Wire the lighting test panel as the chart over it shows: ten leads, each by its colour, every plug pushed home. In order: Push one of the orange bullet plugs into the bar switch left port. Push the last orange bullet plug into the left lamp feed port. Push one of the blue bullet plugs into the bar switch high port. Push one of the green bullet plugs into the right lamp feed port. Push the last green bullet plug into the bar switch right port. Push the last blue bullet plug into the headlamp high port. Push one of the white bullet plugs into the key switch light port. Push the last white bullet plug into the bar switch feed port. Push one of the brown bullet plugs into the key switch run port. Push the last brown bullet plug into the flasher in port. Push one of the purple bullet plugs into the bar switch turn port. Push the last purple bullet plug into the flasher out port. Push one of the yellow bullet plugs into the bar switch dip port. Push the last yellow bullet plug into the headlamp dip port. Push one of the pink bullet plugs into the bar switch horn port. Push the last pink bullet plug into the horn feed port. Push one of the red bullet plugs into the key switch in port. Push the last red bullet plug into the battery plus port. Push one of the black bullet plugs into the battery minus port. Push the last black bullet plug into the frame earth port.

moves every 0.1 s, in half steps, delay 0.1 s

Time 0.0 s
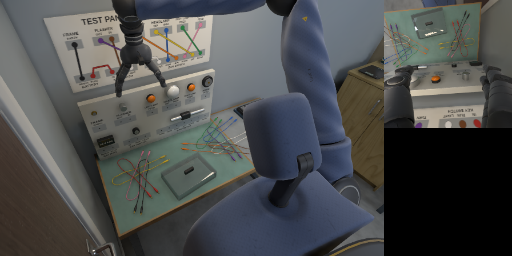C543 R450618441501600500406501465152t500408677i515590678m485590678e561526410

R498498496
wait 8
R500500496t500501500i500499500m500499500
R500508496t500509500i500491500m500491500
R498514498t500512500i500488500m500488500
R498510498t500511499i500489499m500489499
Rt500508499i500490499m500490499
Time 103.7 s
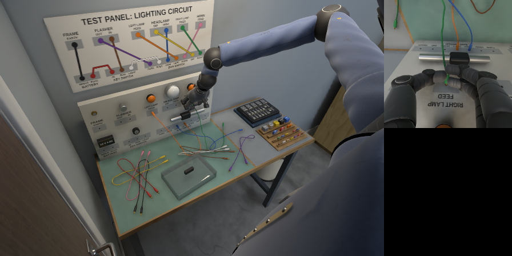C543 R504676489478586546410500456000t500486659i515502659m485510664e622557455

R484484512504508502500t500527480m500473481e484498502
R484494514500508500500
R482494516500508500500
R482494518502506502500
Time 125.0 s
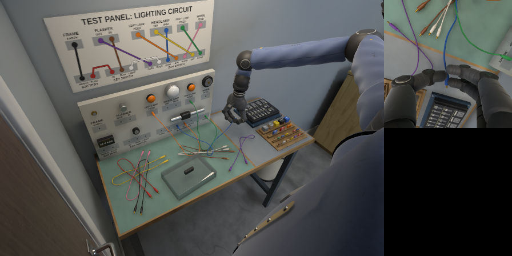C543 R558693480500600501422499562000t500486659i515505660m485511660e655572445

R431418448502446496500t500508496i500494497m500493497
R419434444508444492500t500508495i500494496e431468526
R408456440514442490500m500492496e411470530
R398472439520442487500t500509495i500493496e395480533
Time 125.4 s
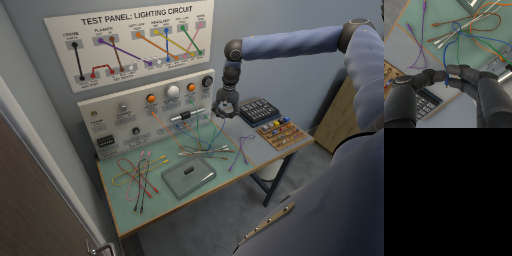C543 R540679469503600508403501523000t500487659i515504660m485511661e641565450

R396482435526442489500e391484529
R394488439528442493500t500510494i500492495m500491495e389466521
R399488449528446497500e392442513
R401484479524454501500t500511493m500490495e404440504
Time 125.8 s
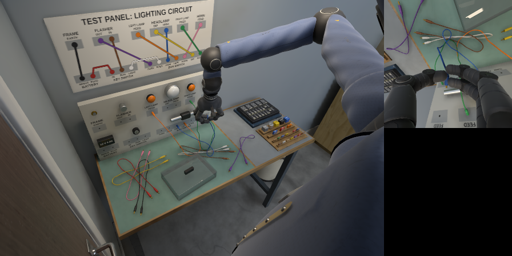C543 R520677459502596527401506485000t500487659i515504660m485510660e621560455

R404490512520462503500i500491495e432474504
R409496538514470504500t500512492i500491494e452502503
R413498556510476504500m500489494e464510503
R429504558508484504500t500513492i500490494
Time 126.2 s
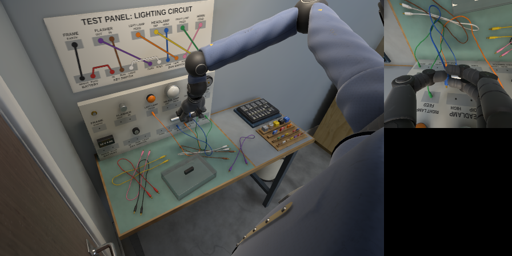C543 R496676465491591539410509457000t500487659i515504660m485510660e600552456

R449508549506490504500m500488494e492536504
R469510537
R485510522t500514491i500489493
R494504510t500515490m500487493
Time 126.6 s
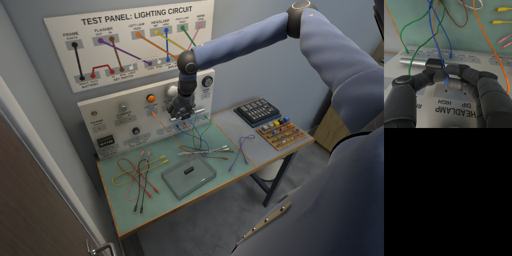C543 R488678474488590541412509453000t500487659i515504661m485510660e596556457

hold
Rt500516490i500488492
hold
R500498498t500517489i500487491m500486492
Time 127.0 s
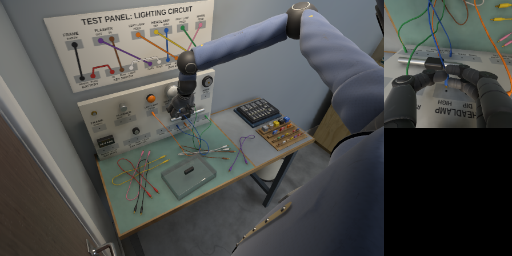C543 R488679475487590541412509453000t500487659i515504661m485510660e596557457

hold
Rt500518488m500485491
R502498498
Rt500518487i500486490m500484491
hold
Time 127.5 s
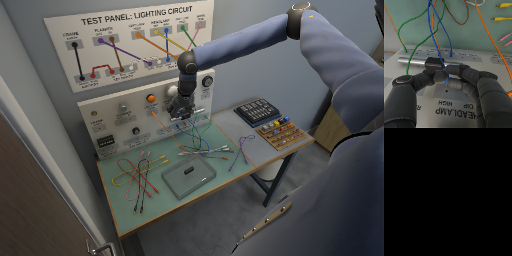C543 R488679475487590541412509454000t500487659i515504661m485510660e597557457

Rt500519487i500485490m500483491
hold
Rt500520486i500484489m500483490
hold
Rt500521485m500482489
R498494498
R492490504t500522484i500483488m500481489
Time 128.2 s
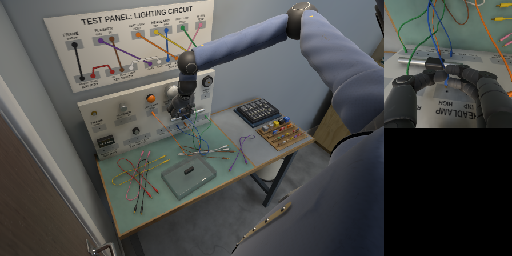C543 R488679475487590541412509454000t500487660i515503661m485510661e597557457

R488488508
R490494506t500523483i500482487m500480488
R494498504t500521485i500484488m500482489
R496500504t500518488i500486491m500485491
